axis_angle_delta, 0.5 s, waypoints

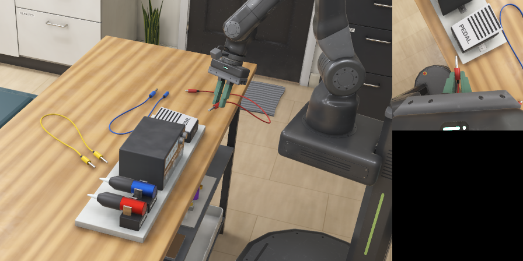R 355 170 98, 6 32 -94, 99 -17 0, 12. Base. Camera -294 1635 962, 38 -77 -52, -87 -48 8

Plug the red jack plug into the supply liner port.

position: -3.6 7.6 -0.6; rotation: 0.03 0.00 -1.00 21.4; gripper: 0.0
